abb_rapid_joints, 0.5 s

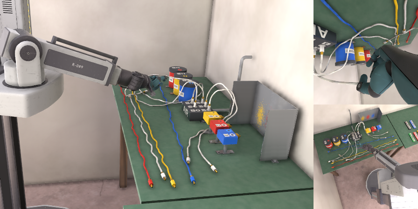R joints -38 68 20 97 -28 116, 531 479 960, 72 66 20, -34 60 -73, 8, tips 17 28 104, 18 67 105, 7 36 87, -8 32 78, -18 32 70. Torso joints 696. Base. Camera 678 -1195 1518, -10 92 -38, 99 13 5
MoveAbsJ [-38.0,68.1,20.4,97.3,-28.3,116.3], vmax, fine, tool0;
g_MoveTo 8.2;
Set_thumb [17.4,28.4,104.4];
Set_index [17.9,66.9,105.0];
Set_middle [6.6,36.2,87.0];
Set_ring [-8.3,31.5,78.0];
Set_little [-18.0,32.2,70.2];
Set_torso [696.0];
Set_base [0.0,0.0,0.0];

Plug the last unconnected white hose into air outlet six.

MoveAbsJ [-41.3,71.7,11.2,68.5,-32.8,102.0], vmax, fine, tool0;
g_MoveTo 8.6;
Set_thumb [16.6,28.3,104.4];
Set_index [17.2,66.9,105.2];
Set_middle [6.4,36.0,86.6];
Set_ring [-8.3,31.2,76.9];
Set_little [-17.7,32.5,70.4];
Set_base [-0.1,-0.1,0.0];
